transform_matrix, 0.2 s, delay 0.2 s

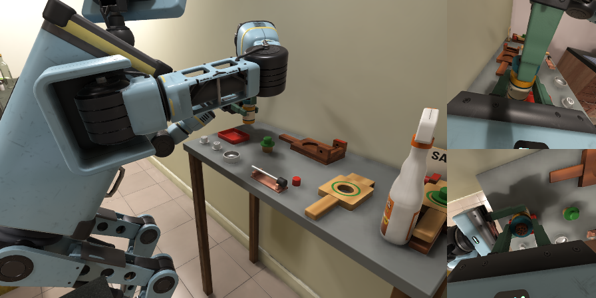R 546 19 132, -1 0 -100, 11 -99 0, 42. L 546 15 92, 14 -97 -19, -99 -14 -1, 43. Base. Camera 61 -754 366, 40 82 -42, 89 -46 -4
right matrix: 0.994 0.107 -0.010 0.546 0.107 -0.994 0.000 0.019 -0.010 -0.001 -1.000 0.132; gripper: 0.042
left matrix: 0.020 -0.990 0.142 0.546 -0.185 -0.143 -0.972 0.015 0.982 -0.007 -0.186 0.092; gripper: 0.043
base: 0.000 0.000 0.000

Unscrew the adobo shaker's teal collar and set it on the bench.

right matrix: 0.563 0.827 -0.007 0.546 0.827 -0.563 0.002 0.019 -0.002 -0.007 -1.000 0.134; gripper: 0.032
left matrix: 0.018 -0.990 0.142 0.545 -0.186 -0.143 -0.972 0.015 0.982 -0.009 -0.187 0.092; gripper: 0.034
